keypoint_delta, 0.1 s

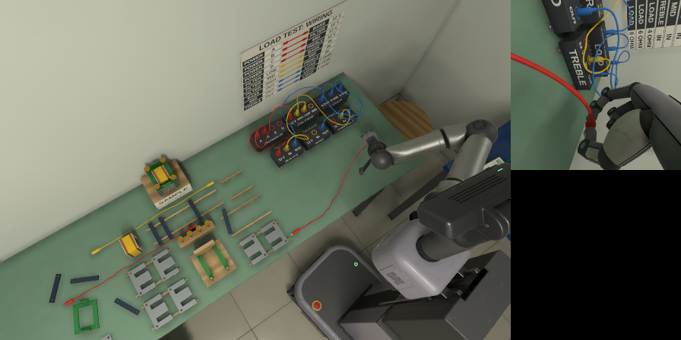R 465 1235 653, 44 84 32, -43 -12 90, 2, tips 13 27 90, 20 45 92, 6 38 53, -9 36 47. Base. Camera 1329, 1 92 40, 100 -1 0

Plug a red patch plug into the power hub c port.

R471455513455520491463519484t502508496i498492495m500500500r500500500 B500500500
